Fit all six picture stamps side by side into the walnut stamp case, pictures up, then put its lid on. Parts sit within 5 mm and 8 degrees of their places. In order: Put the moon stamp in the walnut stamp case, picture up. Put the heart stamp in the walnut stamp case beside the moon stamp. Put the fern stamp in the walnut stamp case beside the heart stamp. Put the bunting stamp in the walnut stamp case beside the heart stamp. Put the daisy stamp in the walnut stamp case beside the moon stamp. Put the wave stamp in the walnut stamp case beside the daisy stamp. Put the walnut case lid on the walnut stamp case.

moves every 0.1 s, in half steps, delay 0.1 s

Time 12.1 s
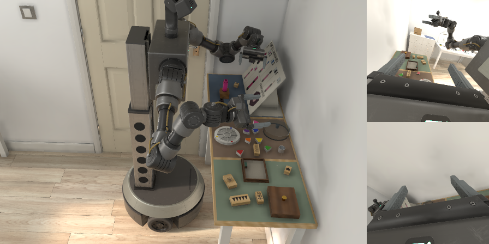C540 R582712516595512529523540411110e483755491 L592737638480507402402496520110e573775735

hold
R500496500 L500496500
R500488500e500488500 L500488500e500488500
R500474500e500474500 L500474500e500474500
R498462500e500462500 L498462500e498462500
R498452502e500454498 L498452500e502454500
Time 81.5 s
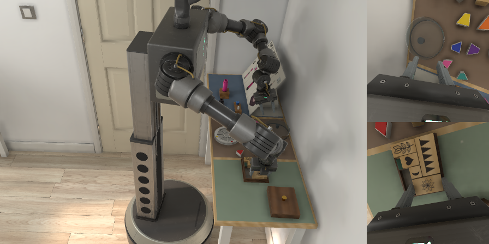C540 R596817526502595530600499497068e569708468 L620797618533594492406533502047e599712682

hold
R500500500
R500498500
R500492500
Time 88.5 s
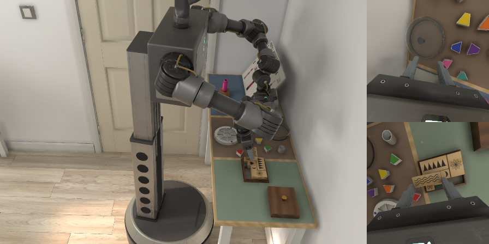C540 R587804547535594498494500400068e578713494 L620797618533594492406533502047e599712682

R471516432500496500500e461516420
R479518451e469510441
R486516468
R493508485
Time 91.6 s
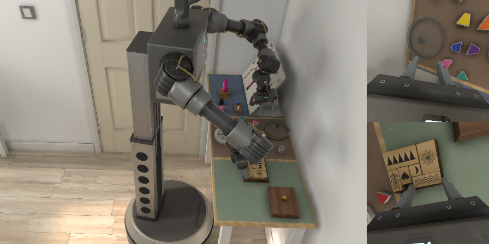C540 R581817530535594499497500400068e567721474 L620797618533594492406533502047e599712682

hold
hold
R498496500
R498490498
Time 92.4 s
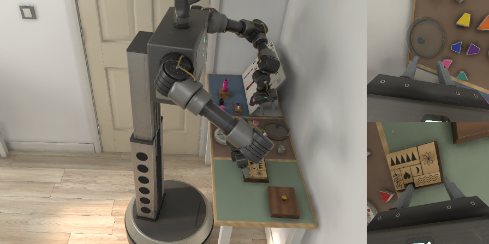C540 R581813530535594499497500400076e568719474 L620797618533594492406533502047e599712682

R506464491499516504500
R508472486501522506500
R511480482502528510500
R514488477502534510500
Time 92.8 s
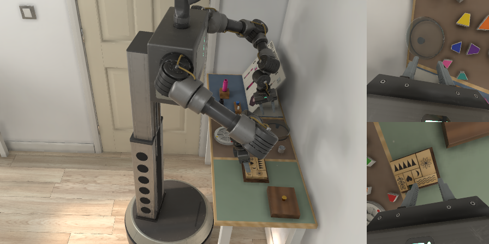C540 R582806528532595496487500401046e571714475 L620797618533594492406533502047e599712682

R514492475502538512500
R514494475504538511500e506480497
R516494477504538511500e512466498
R516494477506538511500e509466496
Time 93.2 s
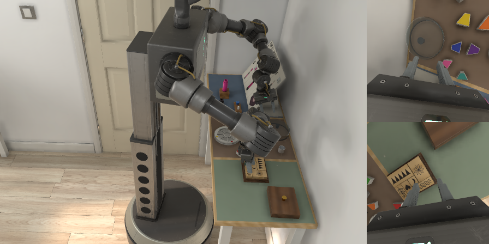C540 R585804523522597491459500409046e573709475 L620797618533594492406533502047e599712682

R516494477506540511500
R516494477506540509500
R516492477508538509500
R516492477508538509500
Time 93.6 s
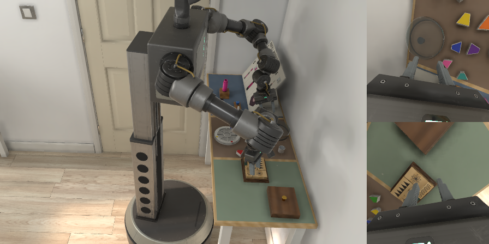C540 R588803519513599490438500421046e573706473 L620797618533594492406533502047e599712682

R516492479510538508500
R516494479510540508500
R516494479509540506500
R516494479509540506500
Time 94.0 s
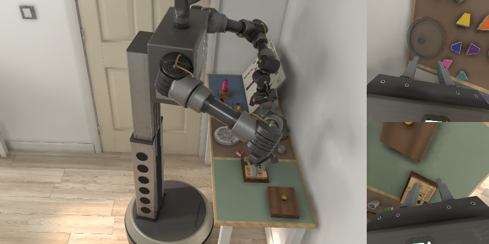C540 R591802515505600494419500441046e570705468 L620797618533594492406533502047e599712682

R516494479511540504500
R518494478511538504500
R518494478511538504500
R519492480511538504500
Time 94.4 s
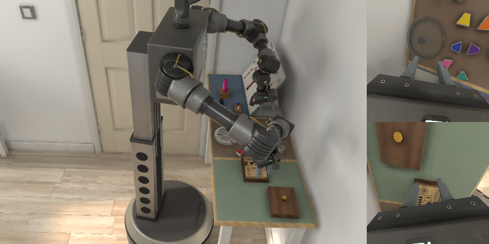C540 R595801510500600500406500466046e567705464 L620797618533594492406533502047e599712682

R519492482513540502500
R519492480512540500500
R519494480512540500500
R520494478512540500500
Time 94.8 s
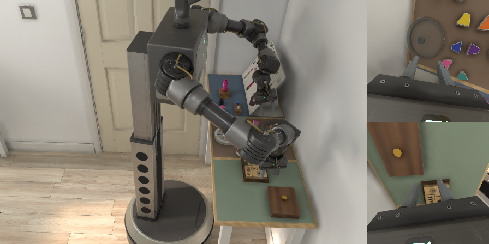C540 R599799507499600509400500493046e564705459 L620797618533594492406533502047e599712682

R521494480512538498500
R521494480512538498500
R521494480512540498500
R525494479511540496500
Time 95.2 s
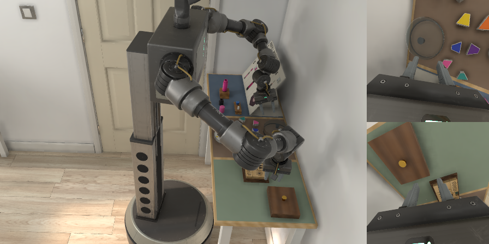C540 R604798502504598518403500524046e558707453 L620797618533594492406533502047e599712682

R524498475511538496500
R526500473511538494500
R528502473511538494500
R529504470509540492500
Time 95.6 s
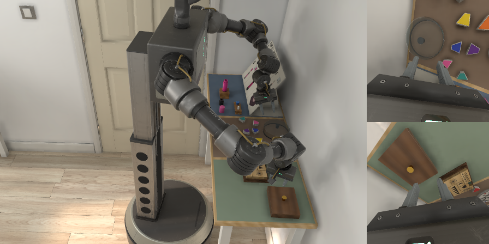C540 R609797497513596523413500549046e552709449 L620797618533594492406533502047e599712682

R529506470509538492500
R526506473507532493500
R522508478507524495500
R517506483505518495500
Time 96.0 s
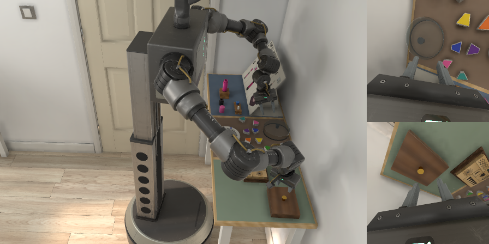C540 R615798491523594524428500569046e549711446 L620797618533594492406533502047e599712682

R510504488502512498500
hold
R502500500500502500500
hold
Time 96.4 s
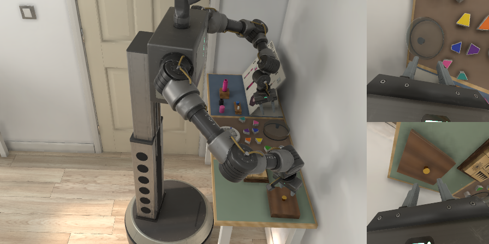C540 R617799489526594524433500574046e548712446 L620797618533594492406533502047e599712682

hold
R498510498
R498520498
R496534499
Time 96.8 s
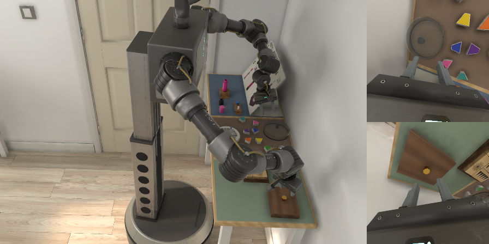C540 R617801489526594524433500574046e548712446 L620797618533594492406533502047e599712682

R498540500500500498500
R498546498
R498542498
R498536500
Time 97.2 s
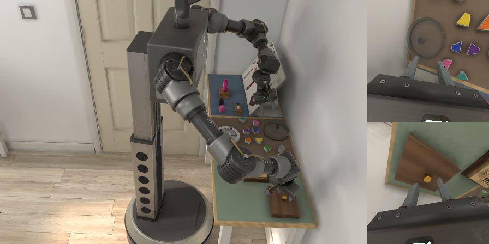C540 R616810489527593524433500574046e547718449 L620797618533594492406533502047e599712682

R500524502
hold
hold
hold
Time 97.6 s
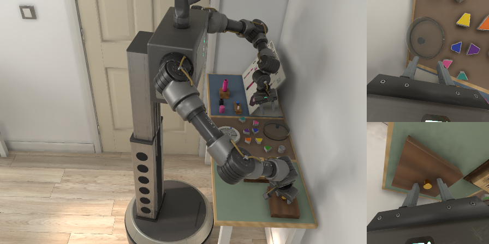C540 R616813489527593524433500574046e547720450 L620797618533594492406533502047e599712682

R500500498
hold
R500500500500500500460
R500498500500500500460
R500498500500500500460
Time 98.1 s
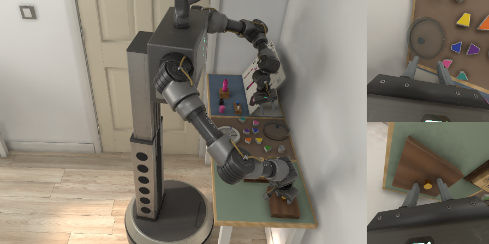C540 R616813489527593524433500574044e547720450 L620797618533594492406533502047e599712682

R500500500500500500463
hold
hold
R500494500
R498482502e501484492
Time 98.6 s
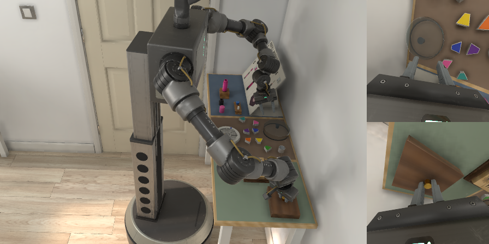C540 R616813489527593524433500574019e547720450 L620797618533594492406533502047e599712682

R496468511
R490462522
R481460538
R473458554
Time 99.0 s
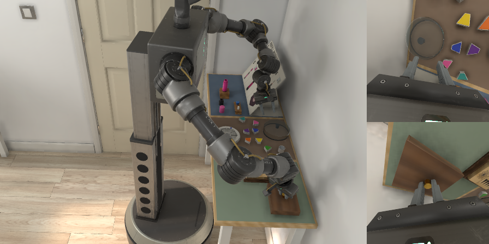C540 R615807492527593524433500574019e547716448 L620797618533594492406533502047e599712682

R468464569500498500500
R462476582
R458486593
R456492595502498502500
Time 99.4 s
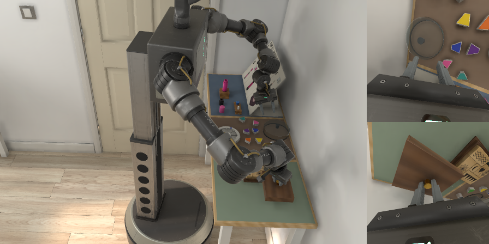C540 R609801504527593523433501574019e547716448 L620797618533594492406533502047e599712682

R456496595e524516530
R454500594500498500500
R459504587
R463506576500498500500
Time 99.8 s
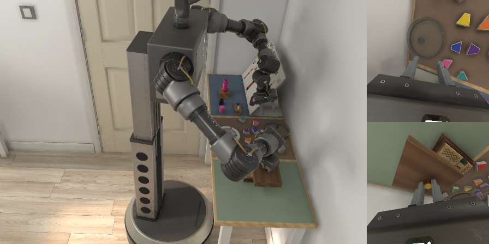C540 R600800523527593524432500574019e552720454 L620797618533594492406533502047e599712682

R472506560
R479506542
R487506527
hold
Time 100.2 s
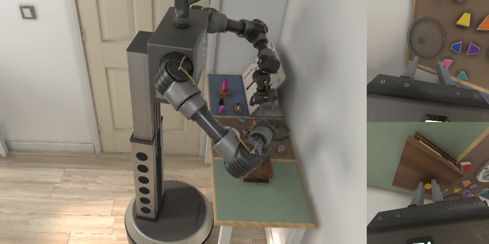C540 R594801535526593524432500573019e555725461 L620797618533594492406533502047e599712682

R498500502
hold
hold
R500502500
R500506500
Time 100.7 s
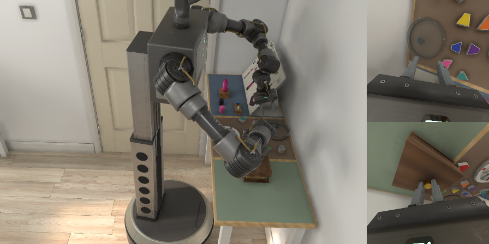C540 R593802537526593524432500573019e555725462 L620797618533594492406533502047e599712682

R500510500
R500510500
R500512500
R498512500
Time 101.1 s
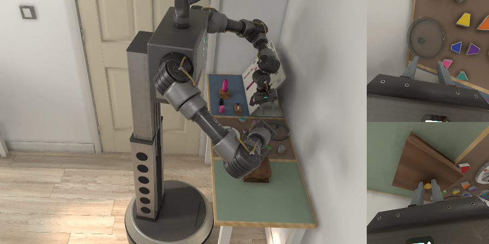C540 R593804537526593524432500573019e555727462 L620797618533594492406533502047e599712682

R498512500
R500510500502500500500
R500510500
R500510500
